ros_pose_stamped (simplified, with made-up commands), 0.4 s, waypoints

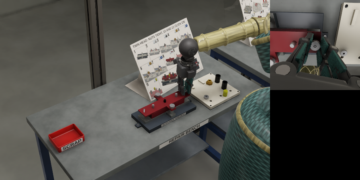R 609 -216 93, 0 0 -100, -38 -93 0, 21. Base. Camera -318 967 1211, 59 -54 -60, -68 -73 0
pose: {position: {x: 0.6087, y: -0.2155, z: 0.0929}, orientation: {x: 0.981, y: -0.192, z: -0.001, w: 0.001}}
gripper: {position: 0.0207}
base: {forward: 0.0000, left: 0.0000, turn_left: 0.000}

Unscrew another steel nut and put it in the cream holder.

pose: {position: {x: 0.6096, y: -0.2166, z: 0.0926}, orientation: {x: 0.976, y: 0.219, z: -0.001, w: 0.001}}
gripper: {position: 0.0000}
